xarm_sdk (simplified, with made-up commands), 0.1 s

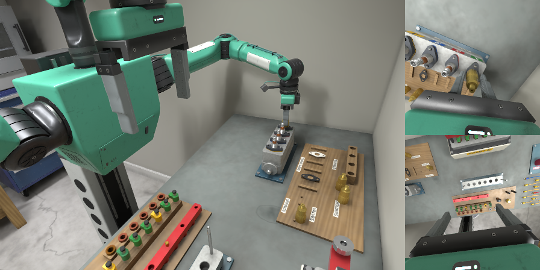R 464 -186 475, 0 0 -100, 0 -100 0, 110. L 521 476 144, 0 0 -100, -19 98 0, 37. Base. Camera 674 -411 592, -47 73 -50, 87 49 -9
right.set_servo_cartesian([464.4, -185.8, 474.9, 180.0, 0.1, 0.0])
right.set_gripper_position(850)
left.set_servo_cartesian([520.7, 476.0, 144.1, 179.8, -0.1, -169.0])
left.set_gripper_position(285)
base.move(0.0, 0.0, 0.0)

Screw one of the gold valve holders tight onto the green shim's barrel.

right.set_servo_cartesian([464.6, -186.0, 474.5, 180.0, 0.1, 0.0])
left.set_servo_cartesian([520.7, 475.7, 144.6, 179.9, -0.2, -140.9])
base.move(0.2, -0.2, 0.0)
